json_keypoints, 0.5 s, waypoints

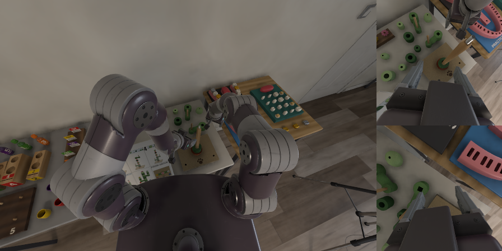R 518 -214 135, 24 -15 -96, -51 -86 0, 78. L 353 -24 260, 51 -36 -78, -57 -82 0, 78. Base. Head -4 57. Camera 13 -6 894, 55 -4 -84, -7 -100 0
{"right": {"points": [489.4, -196.1, 250.6, 543.5, -171.6, 135.3, 493.1, -255.7, 135.5]}, "left": {"points": [291.8, 19.7, 353.8, 324.7, -63.8, 260.3, 381.0, 16.5, 259.8]}, "base": [0.0, 0.0, 0.000], "head": [-0.074, 0.990]}

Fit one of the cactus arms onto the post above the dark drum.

{"right": {"points": [567.7, -155.3, 185.7, 609.4, -127.1, 66.3, 529.0, -183.2, 65.2]}, "left": {"points": [320.0, 157.5, 462.2, 378.9, 101.7, 361.1, 388.1, 199.3, 360.1]}, "base": [0.0, -0.1, 0.000]}
